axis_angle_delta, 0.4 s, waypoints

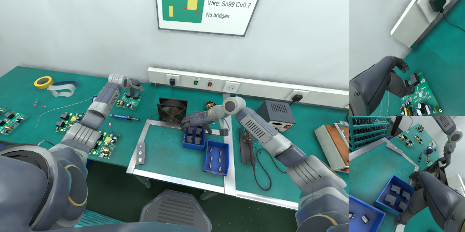R 456 -34 85, 0 1 -100, 1 100 1, 96, tips 15 -22 118, 21 115 118, 4 117 120, -12 117 116, -28 114 95. L 686 370 64, 10 17 -98, -99 9 -8, 50, tips 15 -14 124, 23 -79 125, 6 -79 125, -10 -40 66, -21 -39 59. Base. Head 10 54. Camera 106 14 680, 58 10 -81, 17 -98 0

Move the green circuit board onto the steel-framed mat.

right position: 0.0 0.0 1.5; rotation: -0.04 0.93 0.36 0.1; thumb: 0.0 -0.1 0.0; index: 0.0 0.1 0.0; middle: 0.0 0.0 0.0; ring: 0.0 0.0 0.0; little: 0.0 0.0 0.0
left gripper: 5.0; thumb: 0.0 0.0 0.0; index: 0.0 0.0 0.0; middle: 0.0 0.0 0.0; ring: 0.0 0.0 0.0; little: -0.1 0.0 0.0
base: 0.0 0.0 0.0
